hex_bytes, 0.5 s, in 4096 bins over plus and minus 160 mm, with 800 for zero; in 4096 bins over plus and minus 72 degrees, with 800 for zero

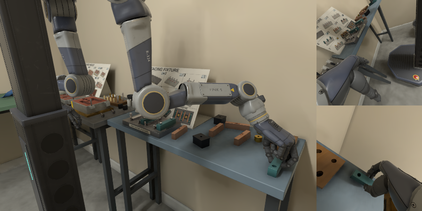R 359 358 519, 3 100 -3, 71 -4 -70, 18, tips 15 31 124, 23 64 125, 7 64 125, -10 40 59, -21 40 53. L -479 366 886, 0 100 0, -100 0 -1, 96, tips 15 12 123, 21 -106 124, 4 -106 125, -13 -107 122, -28 -104 102. Base. Camera 1203, -1 30 96, 100 4 0

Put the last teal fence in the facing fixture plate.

7FD805794800800800F5B8008008008008008008008008007F58157E77FC80B7F1800800800800800800000800800800800800800800800800800800800800800800800800800
